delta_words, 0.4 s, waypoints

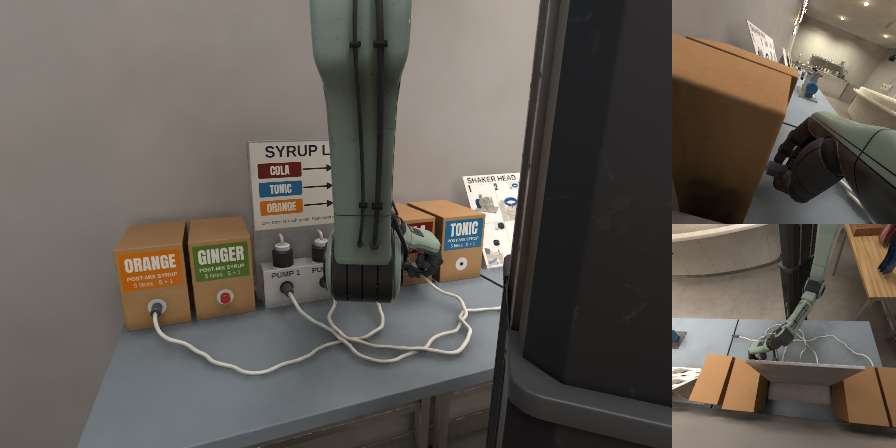R 210 378 933, 9 94 32, 98 -15 16, 12, tips 17 41 148, 30 72 150, 5 72 150, -13 51 68. Base. Camera 438, 0 26 97, 100 1 0

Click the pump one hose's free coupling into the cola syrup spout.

R left 11 up 1 away 16 tipaway 0 close 12t508544478i497477490m501479489r500500500 B500500500
